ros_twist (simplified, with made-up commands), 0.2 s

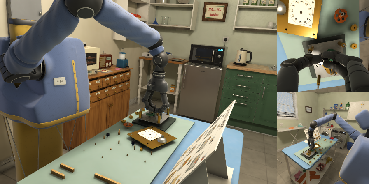R 631 163 84, 0 0 -100, -99 11 0, 1, tips 0 -14 159, 15 8 159, -15 12 160. Base. Camera 1141 -782 472, -53 81 -26, 82 57 8

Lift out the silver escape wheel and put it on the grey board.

twist: {linear: {x: 0.004, y: 0.000, z: 0.052}, angular: {x: 0.00, y: 0.00, z: 0.00}}
gripper: {position: 0.000}
thumb: {thumb_x: 0.000, thumb_y: 0.000, thumb_z: 0.000}
index: {index_x: 0.000, index_y: 0.000, index_z: 0.000}
middle: {middle_x: 0.000, middle_y: 0.000, middle_z: 0.000}
cmd_vel: {linear: {x: 0.000, y: 0.000}, angular: {z: 0.00}}
